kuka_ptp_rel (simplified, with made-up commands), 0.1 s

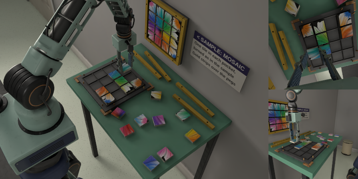R joints -11 51 16 97 -23 36 -48, 508 199 68, 0 -2 -100, -100 3 0, 46. Torso joints 438. Base. Camera -58 -628 1035, 39 53 -75, 80 -60 0

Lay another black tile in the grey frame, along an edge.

PTP_REL {A1 -0.25, A2 0.49, A3 -0.15, A4 -0.29, A5 -0.08, A6 -0.22, A7 0.15}
GRIP(36.7)
